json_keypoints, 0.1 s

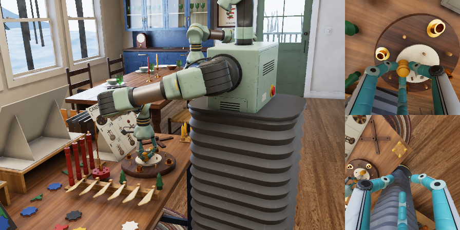R 389 -352 355, 0 0 -100, -90 -43 0, 44, tips 0 -30 146, 26 15 147, -26 15 147. L 455 39 75, 1 0 -100, 88 -48 1, 25, tips 0 23 146, 17 -9 146, -17 -10 146. Base. Camera -333 1087 672, 49 -82 -30, -86 -51 -3
{"right": {"points": [389.1, -352.3, 475.4, 417.5, -338.4, 355.4, 360.0, -365.7, 355.5], "thumb": [0.0, -29.7, 146.4], "index": [26.0, 14.8, 146.9], "middle": [-26.1, 14.8, 146.9]}, "left": {"points": [454.5, 38.7, 195.2, 475.2, 28.0, 75.3, 435.6, 49.3, 75.0], "thumb": [0.0, 22.8, 146.1], "index": [16.8, -9.5, 146.1], "middle": [-16.8, -9.7, 146.1]}, "base": [0.0, 0.0, 0.000]}

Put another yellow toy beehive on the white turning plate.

{"right": {"points": [389.0, -352.1, 475.5, 417.6, -338.2, 355.4, 359.8, -365.6, 355.5], "thumb": [0.0, -30.3, 146.3], "index": [26.0, 14.5, 146.1], "middle": [-26.2, 14.8, 146.8]}, "left": {"points": [455.0, 38.8, 191.9, 469.0, 31.6, 72.0, 442.5, 46.2, 71.8], "thumb": [0.0, 13.2, 142.3], "index": [3.6, -2.6, 139.1], "middle": [-3.9, -1.5, 139.2]}, "base": [0.0, 0.1, 0.000]}
